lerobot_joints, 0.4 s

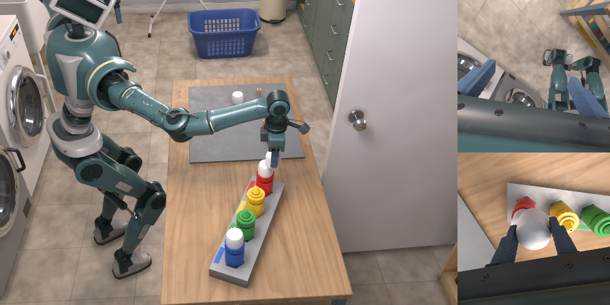R joints 90 79 -67 50 -107 108 1, 355 -701 1018, -2 -1 -100, -55 -83 2, 47. L joints 132 87 -99 126 -68 115 -137, 286 366 1077, 1 0 -100, 0 -100 0, 110. Torso joints 355. Base. Camera -344 -1505 2017, 40 61 -68, 83 -55 0
{"right_j1.pos": 90.4, "right_j2.pos": 79.5, "right_j3.pos": -66.8, "right_j4.pos": 50.1, "right_j5.pos": -106.8, "right_j6.pos": 108.4, "right_j7.pos": 1.4, "right_grip.pos": 42, "left_j1.pos": 132.1, "left_j2.pos": 87.4, "left_j3.pos": -98.9, "left_j4.pos": 126.0, "left_j5.pos": -67.9, "left_j6.pos": 114.8, "left_j7.pos": -136.6, "left_grip.pos": 100, "t1.pos": 355.3, "forward.pos": 0.0, "left.pos": 0.0, "turn_left.pos": 0.0}

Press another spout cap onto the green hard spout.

{"right_j1.pos": 89.0, "right_j2.pos": 89.2, "right_j3.pos": -65.8, "right_j4.pos": 50.4, "right_j5.pos": -106.7, "right_j6.pos": 108.0, "right_j7.pos": -8.0, "right_grip.pos": 38, "left_j1.pos": 132.1, "left_j2.pos": 87.4, "left_j3.pos": -98.9, "left_j4.pos": 126.0, "left_j5.pos": -67.9, "left_j6.pos": 114.8, "left_j7.pos": -136.6, "left_grip.pos": 100, "t1.pos": 355.3, "forward.pos": 0.1, "left.pos": 0.2, "turn_left.pos": 0.0}
